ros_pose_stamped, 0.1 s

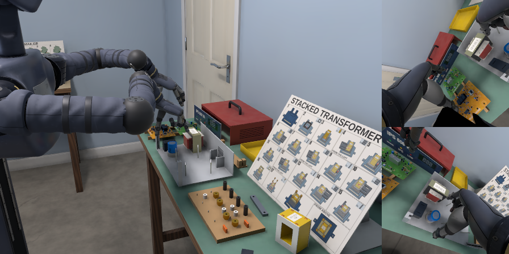R 493 148 927, 0 0 -100, 98 18 0, 67, tips 15 -8 124, 15 104 124, 6 44 74, -10 40 66, -21 39 59. L 480 329 975, 0 29 -96, -100 0 0, 96, tips 15 12 123, 21 -106 124, 4 -106 125, -13 -107 122, -28 -104 102. Base. Camera 477 -1007 1397, 7 93 -37, 100 -8 -2
right_pose: {position: {x: 0.4934, y: 0.1478, z: 0.9271}, orientation: {x: -0.639, y: -0.769, z: -0.001, w: 0.000}}
right_gripper: {position: 0.0668}
right_thumb: {thumb_x: 0.0151, thumb_y: -0.0082, thumb_z: 0.1238}
right_index: {index_x: 0.0154, index_y: 0.1036, index_z: 0.1244}
right_middle: {middle_x: 0.0061, middle_y: 0.0436, middle_z: 0.0742}
right_ring: {ring_x: -0.0097, ring_y: 0.0398, ring_z: 0.0657}
right_little: {little_x: -0.0214, little_y: 0.0389, little_z: 0.0595}
left_pose: {position: {x: 0.4804, y: 0.3294, z: 0.9749}, orientation: {x: -0.699, y: 0.700, z: 0.103, w: 0.106}}
left_gripper: {position: 0.0960}
left_thumb: {thumb_x: 0.0151, thumb_y: 0.0120, thumb_z: 0.1231}
left_index: {index_x: 0.0211, index_y: -0.1057, index_z: 0.1242}
left_middle: {middle_x: 0.0040, middle_y: -0.1062, middle_z: 0.1253}
left_ring: {ring_x: -0.0125, ring_y: -0.1069, ring_z: 0.1215}
left_little: {little_x: -0.0281, little_y: -0.1044, little_z: 0.1022}
base: {forward: 0.0000, left: 0.0000, turn_left: 0.000}

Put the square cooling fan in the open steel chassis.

right_pose: {position: {x: 0.5018, y: 0.1085, z: 0.9385}, orientation: {x: -0.613, y: -0.790, z: 0.004, w: -0.018}}
right_gripper: {position: 0.0551}
right_thumb: {thumb_x: 0.0153, thumb_y: -0.0014, thumb_z: 0.1244}
right_index: {index_x: 0.0153, index_y: 0.0944, index_z: 0.1253}
right_middle: {middle_x: 0.0061, middle_y: 0.0436, middle_z: 0.0741}
right_ring: {ring_x: -0.0097, ring_y: 0.0397, ring_z: 0.0657}
right_little: {little_x: -0.0213, little_y: 0.0390, little_z: 0.0597}
left_pose: {position: {x: 0.4802, y: 0.3292, z: 0.9751}, orientation: {x: -0.699, y: 0.700, z: 0.103, w: 0.106}}
